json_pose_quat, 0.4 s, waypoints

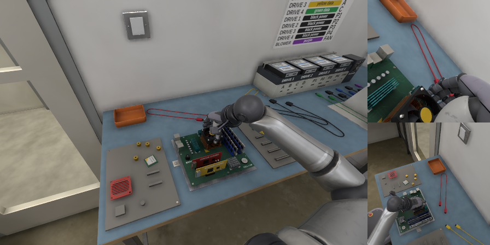R 424 -328 61, 3 9 -100, 99 -15 2, 55, tips 13 5 104, 18 72 105, 3 72 105, -10 72 102. Base. Head -30 42. Camera 122 -44 476, 64 -37 -67, -50 -87 0
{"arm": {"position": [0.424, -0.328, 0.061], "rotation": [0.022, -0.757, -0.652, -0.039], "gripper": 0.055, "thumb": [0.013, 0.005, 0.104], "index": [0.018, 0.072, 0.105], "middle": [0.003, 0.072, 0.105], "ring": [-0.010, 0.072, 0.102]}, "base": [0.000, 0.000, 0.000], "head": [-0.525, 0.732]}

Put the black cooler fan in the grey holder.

{"arm": {"position": [0.424, -0.324, 0.099], "gripper": 0.040, "thumb": [0.014, 0.028, 0.102], "index": [0.018, 0.059, 0.104], "middle": [0.003, 0.066, 0.104], "ring": [-0.010, 0.068, 0.102]}, "head": [-0.527, 0.732]}
